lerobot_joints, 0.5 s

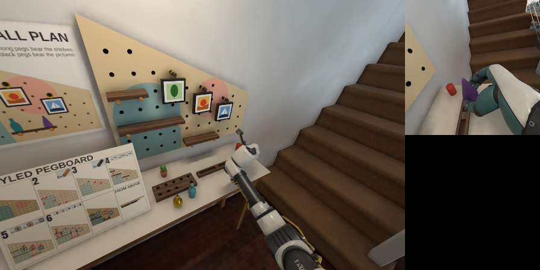R joints 25 35 84 -20 -68 120, 567 -593 144, 72 -24 -65, -23 -97 10, 32, tips 15 23 124, 24 68 125, 6 71 126, -10 42 57, -22 41 52. Torso joints 249. Base. Head -30 27. Camera 132 -50 645, 71 -44 -55, -49 -87 6
{"j1.pos": 24.5, "j2.pos": 34.5, "j3.pos": 83.6, "j4.pos": -19.8, "j5.pos": -67.8, "j6.pos": 120.1, "grip.pos": 33, "thumb_x.pos": 14.9, "thumb_y.pos": 22.5, "thumb_z.pos": 124.3, "index_x.pos": 23.9, "index_y.pos": 67.9, "index_z.pos": 125.4, "middle_x.pos": 5.7, "middle_y.pos": 70.5, "middle_z.pos": 125.5, "ring_x.pos": -10.1, "ring_y.pos": 41.6, "ring_z.pos": 56.9, "little_x.pos": -21.7, "little_y.pos": 41.1, "little_z.pos": 51.6, "t1.pos": 248.5, "forward.pos": 0.0, "left.pos": 0.0, "turn_left.pos": 0.0, "pan.pos": -29.7, "tilt.pos": 27.1}

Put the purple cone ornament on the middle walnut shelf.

{"j1.pos": 38.6, "j2.pos": 23.5, "j3.pos": 85.9, "j4.pos": -20.5, "j5.pos": -73.5, "j6.pos": 104.1, "grip.pos": 18, "thumb_x.pos": 16.4, "thumb_y.pos": 42.2, "thumb_z.pos": 119.4, "index_x.pos": 22.8, "index_y.pos": 58.7, "index_z.pos": 123.2, "middle_x.pos": 5.5, "middle_y.pos": 60.0, "middle_z.pos": 122.3, "ring_x.pos": -10.3, "ring_y.pos": 42.8, "ring_z.pos": 55.7, "little_x.pos": -21.5, "little_y.pos": 41.5, "little_z.pos": 50.8, "t1.pos": 248.5, "forward.pos": 0.1, "left.pos": -0.2, "turn_left.pos": 0.0, "pan.pos": -29.6, "tilt.pos": 27.1}
